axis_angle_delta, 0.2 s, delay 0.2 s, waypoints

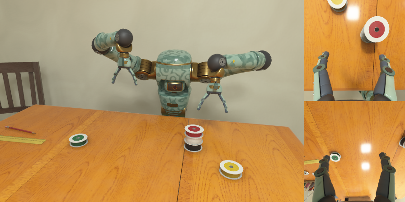R 415 -158 970, 10 -1 -100, 4 100 0, 83, tips 0 -50 96, 0 49 97. L 439 191 893, 35 -1 -94, -5 -100 -1, 83, tips 0 50 96, 0 -50 97. Camera 1208 133 1197, -92 -21 -34, -22 98 0

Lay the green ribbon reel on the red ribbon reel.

right position: 3.2 -3.2 -2.9; rotation: -0.18 -0.91 -0.37 4.0
left position: -3.5 3.6 0.9; rotation: -0.55 0.53 0.65 0.9; thumb: 0.0 0.0 0.0; index: 0.0 0.0 0.0
